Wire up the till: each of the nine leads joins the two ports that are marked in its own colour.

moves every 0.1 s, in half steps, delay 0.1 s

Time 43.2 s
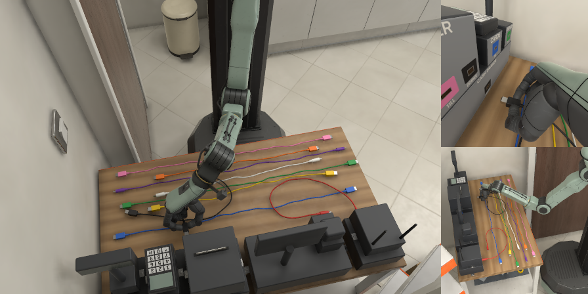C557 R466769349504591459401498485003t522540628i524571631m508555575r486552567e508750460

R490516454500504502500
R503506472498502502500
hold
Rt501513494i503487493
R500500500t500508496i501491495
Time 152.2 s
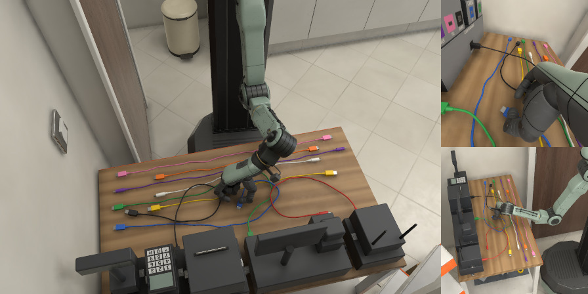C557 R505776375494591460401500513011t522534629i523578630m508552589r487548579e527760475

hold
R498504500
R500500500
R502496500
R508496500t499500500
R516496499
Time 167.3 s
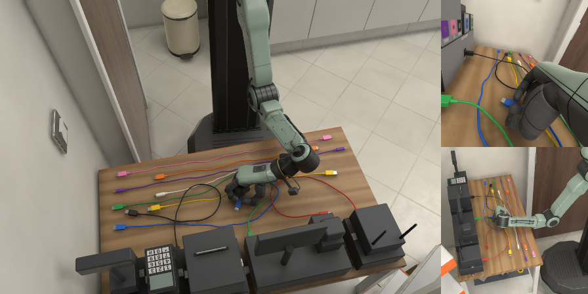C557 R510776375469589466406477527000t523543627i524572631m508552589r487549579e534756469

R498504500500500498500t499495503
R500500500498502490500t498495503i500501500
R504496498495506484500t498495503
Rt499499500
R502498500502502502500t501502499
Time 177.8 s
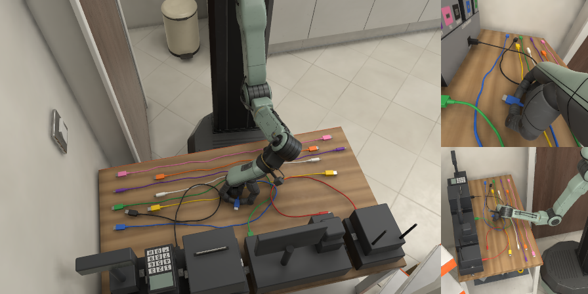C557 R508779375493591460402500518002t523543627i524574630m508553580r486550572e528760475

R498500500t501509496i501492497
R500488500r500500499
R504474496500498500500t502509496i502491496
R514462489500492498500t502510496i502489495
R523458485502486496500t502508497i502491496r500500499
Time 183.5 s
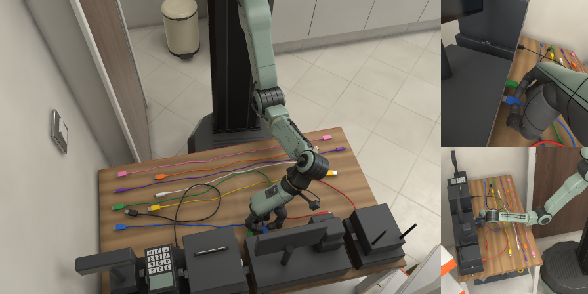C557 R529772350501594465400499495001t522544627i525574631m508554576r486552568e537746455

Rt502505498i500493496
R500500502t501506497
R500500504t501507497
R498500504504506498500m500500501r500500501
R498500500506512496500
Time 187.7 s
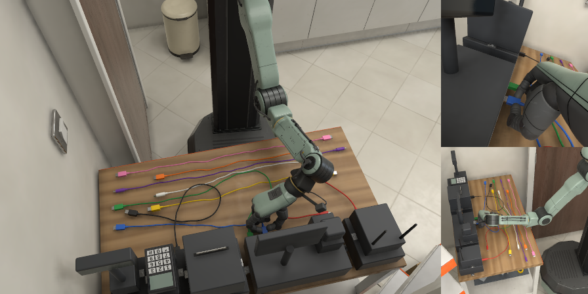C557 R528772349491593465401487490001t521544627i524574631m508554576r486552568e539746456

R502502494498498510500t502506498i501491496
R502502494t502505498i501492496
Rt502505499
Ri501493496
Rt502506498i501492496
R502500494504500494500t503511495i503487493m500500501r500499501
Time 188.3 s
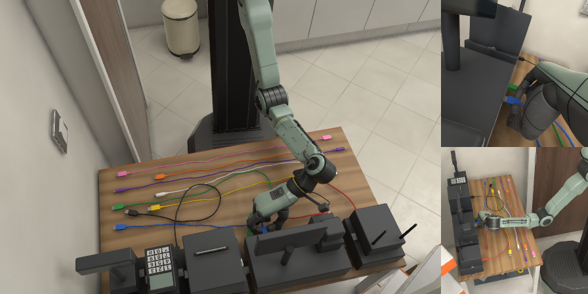C557 R528773349485592463403480489001t521544627i524575631m508554576r486552568e540746457

R502500494505500486500t503512495i503486493r500499500
R502498494505500486500m500501500
R502498494508498488500t503512495i502486493m500500499r500500499
R502500492506498490500
R502502490502500494500
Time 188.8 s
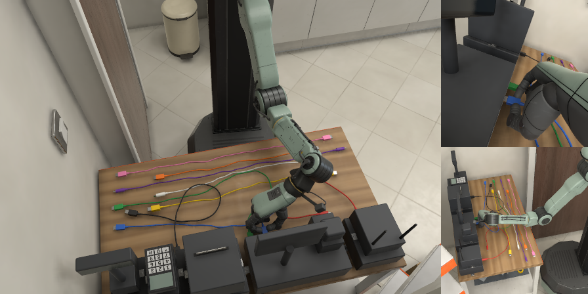C557 R528772349494594467401490489001t521544627i524574631m508554576r486551568e538745455

hold
hold
R502502492502498498500t503513494i503485492
R502500492504498494500t503514493i503484491
R502498492504498490500t503515493i503483491
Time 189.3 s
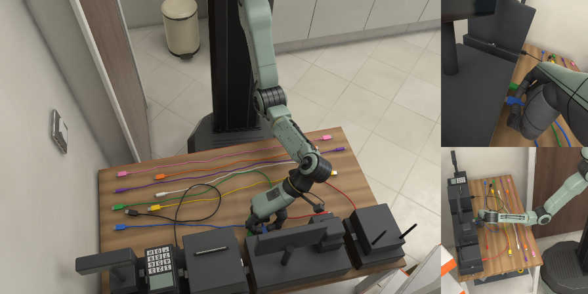C557 R528772349496595468401492489001t521544627i524574631m508554576r486551567e538744454

R502498492504500490500
R504498492506500490500
R504498490
R504500488
R504502490500498498500
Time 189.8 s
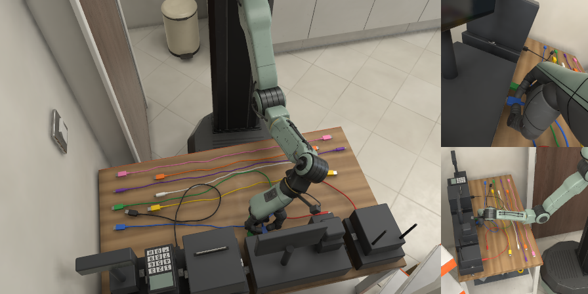C557 R528771349503596472400500490000t520545627i524575631m508554576r486551567e537743451

R504502490
hold
hold
R504502492494506498500t504512494i503485492
R504502494486514499500t504510495i503487493
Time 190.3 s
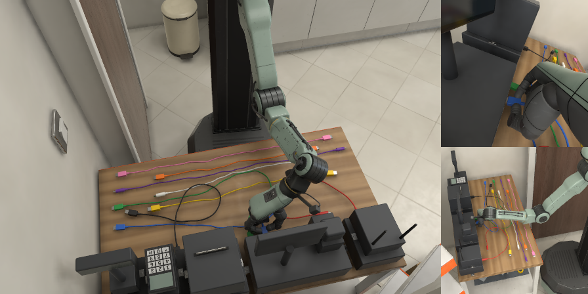C557 R528771348503596471400501491000t520545627i524575631m508554576r486551567e536743451

R502504496482518499500t504509496i503487494
R502504496482520499500i502488495
R502504496484518501500t503508497i501489495
R500506496486516501500
R500506496486510501500i502490495
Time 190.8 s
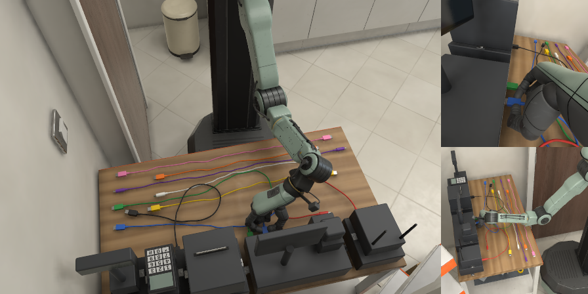C557 R529772348498590457400501507001t520544627i524574631m508554576r486551567e538745454

R498504496486504501500
R498502496t504508497
hold
Ri502491495
Rt503508497
R498502494500502500500
R496500492500504500500t503509497i501490495
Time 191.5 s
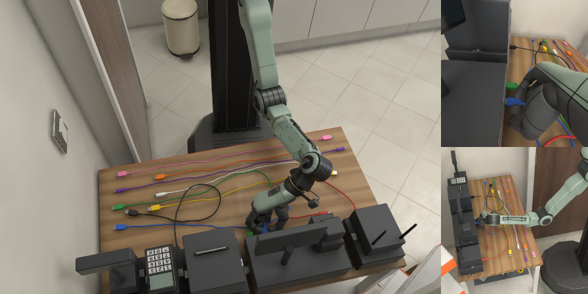C557 R529772348496587450401501510001t520543627i524574631m508554576r486551567e538747456

R494500492500504502500
R494500490500504502500i502490495
R494500488500506500500
R494500488
hold
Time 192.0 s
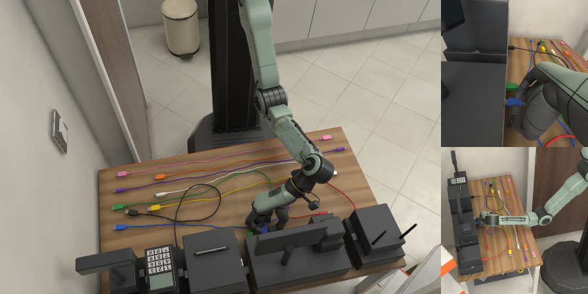C557 R528772347494587450401501514002t519543628i524573630m508554576r486551567e539745455

hold
hold
hold
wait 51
R496500494
R498500496500498502500t504508497i501493497m500499503r500499502
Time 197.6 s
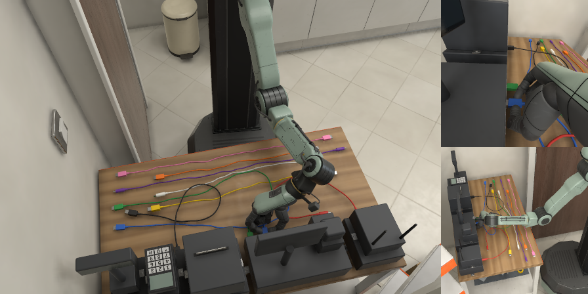C557 R528772347493587450401501514002t519542628i524573630m508554576r486551567e539745454

R498500498500496504500t503501499i500498499m500498508r500497507
R500500502502494504500t503496500i500502500m499500509r500497509
R498498508504484504500t503495500i500503500m499501509r500497508
R495496516506474504500t502495500i500503500m500500507r500500506
R493496522508470502500t500498500
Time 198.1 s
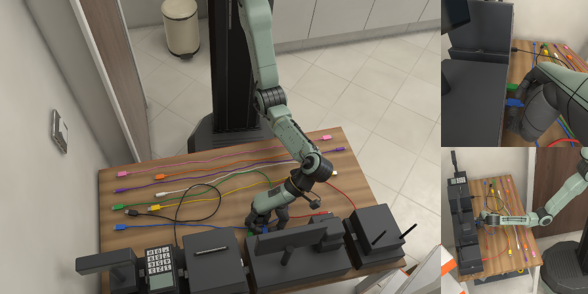C557 R528772348495588452400497505007t522538628i524575630m508553587r487547577e538747457

R493496522508470502500
R495500514506482502500
R498502504502494500500i500499500
hold
hold
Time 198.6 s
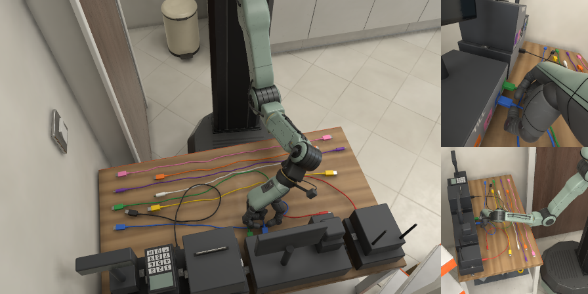C557 R527772352502590456401496487008t522537628i524576630m508552590r487548579e535752463

R502502500504500500500
R502504500508498500500t500501500i500499500
R502504498t500504500i500495500
hold
Rt500503500i500495500
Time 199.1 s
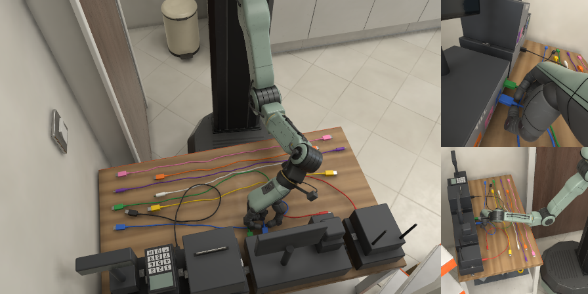C557 R528773352503591459401497486005t522539628i524573630m508552590r487548579e535751462

Rt500502500i501495500
Rt500502500i501495500
Rt500498500i500499500
Rt501509495i502491494m500500498r500500498
Rt502519489i503483488m500499496r500500496
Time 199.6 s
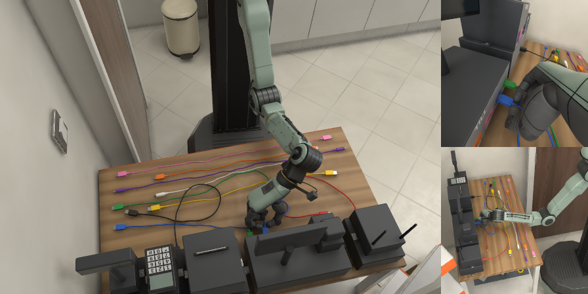C557 R527773352503591459401497487002t522540629i524569631m508552590r487548579e535751462

Rt503526485i505477483
Rt503525485i504476483m500500496r500500496
Rt505527484i504474482m500500496r500500497
Rm500500496r500500497
Rm500500496r500501497
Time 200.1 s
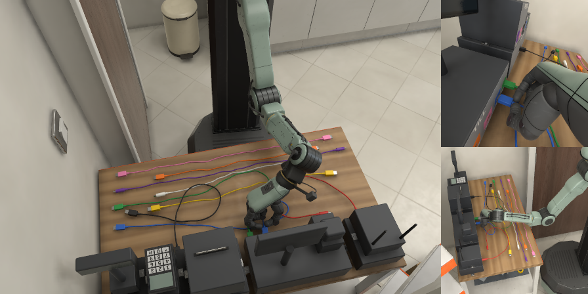C557 R527773352502591459401497487000t521545627i525568631m508552583r487548573e535751462

R504498500t505523486i506474482m500500496r500501497
Rm500500496r500501497
R500498496
R498498494t505524485i506473481m500501498r500501498
R498498490
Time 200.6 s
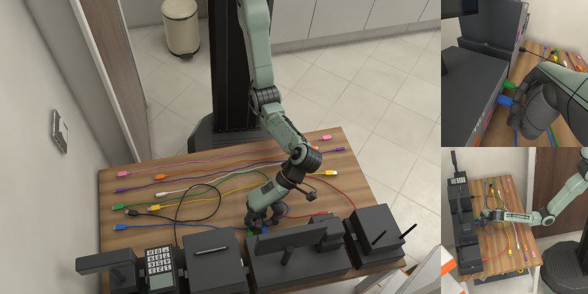C557 R527773352502591459401497487000t521545627i524568632m508552578r487550569e535751462

R501498486
R505498482t505523486i506475482m500502499r500501499
R507498480
R509496480
R511494478
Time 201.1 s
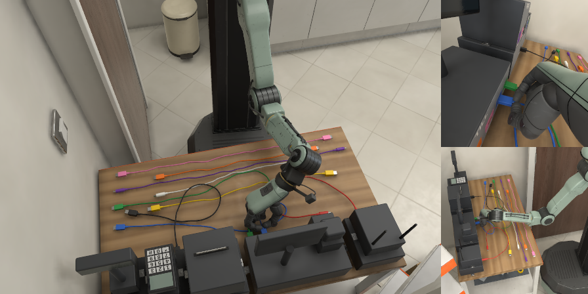C557 R526773351502591460401497488000t520547627i525565631m508554576r486551568e534750460

R509494476
hold
hold
R505496486
R502498496t505517490i504481487m500499503r500499503
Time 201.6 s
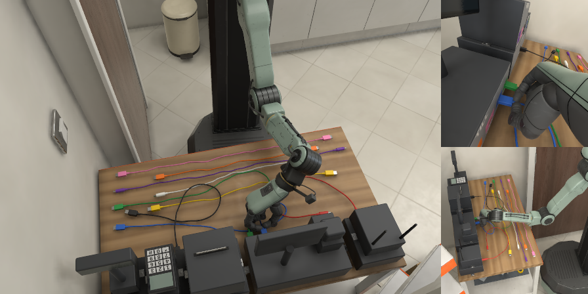C557 R526773351502591459401497488000t520548627i525565631m508554576r486551567e535750460

R500500496t503504498i501495496m500498509r500497507
Rt502492502i499508500m500498511r500498508
Rt502490502i499510500m500500506r500499507
Rt502490502i499510500m500500503r500500506
Rt503492502i500505500m500500503
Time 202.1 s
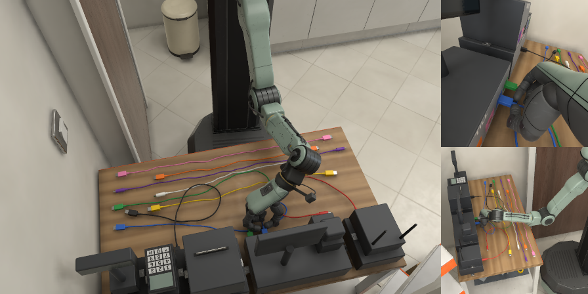C557 R526773351503591459401497487002t520541627i524572630m508552586r487549577e534751461

R500498500t503493502i499504501
R497486518t501497501i499504501
R497468538502496500500t500501500i499504501
R508456558502486500500i500501500
R519454571502476500500t499502500i500498500
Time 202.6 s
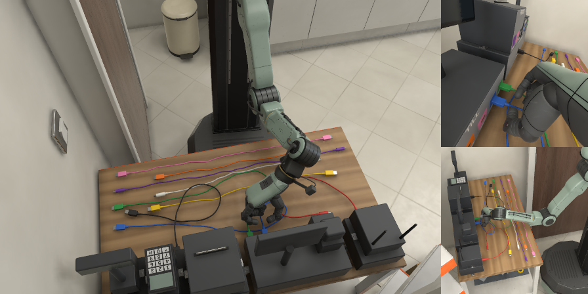C557 R527768356504591460401497484011t523535629i523578631m508552589r487549580e534752463

R529460577502468500500
R535466575502464500500
R537474571504464500500
R539478567504464500500
R538484563504464500500
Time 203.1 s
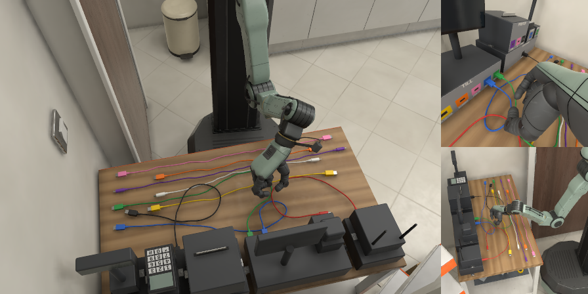C557 R536759376516592464411497455008t522537629i523576631m508552589r487549580e532761478

R538486561504464502500
R540488559502464502500
R540492557502464500500
R538494555504464500500
R538494555504464500500
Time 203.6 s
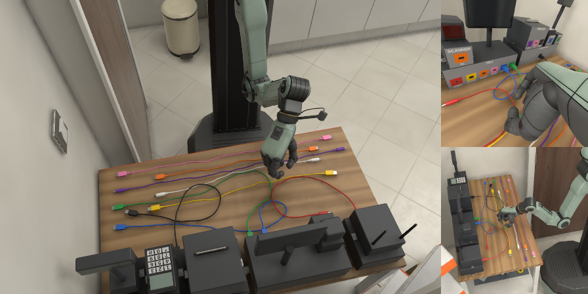C557 R547755393525593473431497428008t522537629i523576631m508552589r487549580e530765489

R540498553504464500500
R542500552504464502500
R544500552502464502500
R544502552502464500500
R544504554502464500500
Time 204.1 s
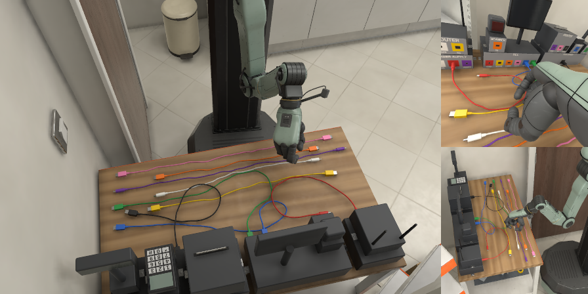C557 R559755408530594484459498409008t522537629i523576631m508552589r487549580e528767498

R544506554502464502500
R546510554502464502500
R550514556502464500500
R552522558502464500500
R554528556502464502500
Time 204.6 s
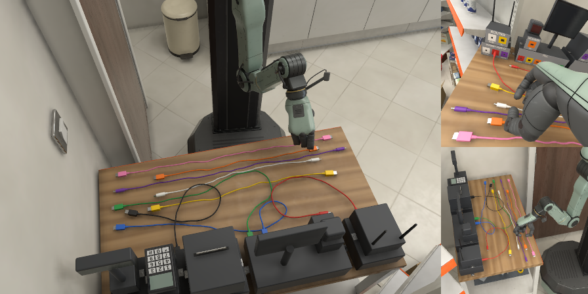C557 R572758424532595496492499400008t522537629i523576631m508552589r487549580e526769506

R550540550502468502500
R542548540502474500500
R527550525502480500500
R512544510502488500500
R502528502
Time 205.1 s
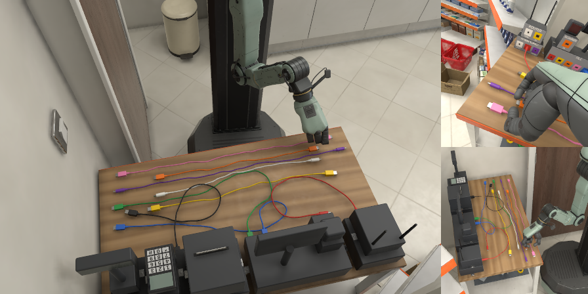C557 R583769435530595505517500402008t522537629i523576631m508552589r487549580e521770516

R500510500500498498500
R500500500
hold
R502500500
R512504504
R522508507
